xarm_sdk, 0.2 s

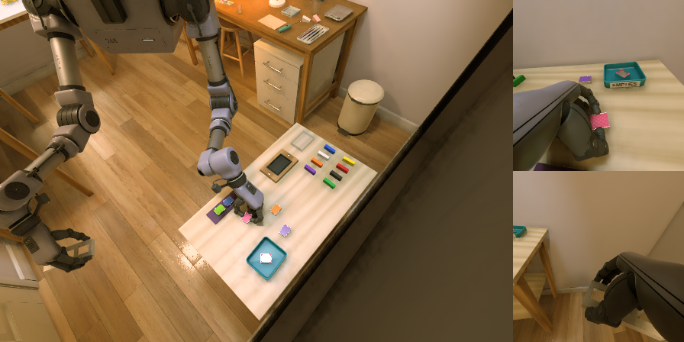R 670 -83 97, -16 38 -91, 92 39 0, 44, tips 15 17 124, 23 76 125, 5 76 125, -12 43 56, -28 40 51. L 527 372 0, 40 -18 -90, -29 -96 6, 11, tips 15 -27 108, 22 -63 108, 5 -44 71, -11 -40 63, -27 -37 57. Base. Camera 802 462 776, -51 -8 -85, -6 100 -6
right.set_servo_cartesian([670.1, -82.9, 97.0, -179.7, -24.2, 112.6])
right.set_gripper_position(390)
right.move_thumb(14.8, 16.6, 124.3)
right.move_index(23.1, 75.6, 125.4)
right.move_middle(5.0, 75.7, 125.2)
right.move_ring(-11.8, 43.0, 55.9)
right.move_little(-27.6, 39.7, 51.3)
left.set_servo_cartesian([527.0, 371.9, -0.5, 176.2, -25.9, -15.1])
left.set_gripper_position(101)
left.move_thumb(15.0, -26.9, 107.5)
left.move_index(22.3, -62.7, 108.5)
left.move_middle(5.0, -43.9, 71.0)
left.move_ring(-11.4, -40.0, 62.9)
left.move_little(-27.0, -37.3, 57.1)
base.move(0.0, 0.0, 0.0)

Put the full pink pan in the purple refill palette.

right.set_servo_cartesian([670.2, -82.9, 97.1, -179.7, -24.1, 112.6])
right.set_gripper_position(258)
right.move_thumb(17.6, 46.5, 116.4)
right.move_index(22.1, 60.4, 122.4)
right.move_middle(5.0, 61.6, 121.0)
right.move_ring(-11.7, 43.1, 55.9)
right.move_little(-27.3, 39.3, 51.4)
left.set_servo_cartesian([527.1, 372.0, -0.3, 176.2, -25.9, -15.1])
left.set_gripper_position(0)
left.move_thumb(16.3, -36.8, 104.5)
left.move_index(21.3, -53.7, 105.5)
left.move_middle(5.0, -43.9, 68.6)
left.move_ring(-11.4, -40.0, 60.6)
left.move_little(-27.0, -37.3, 55.8)
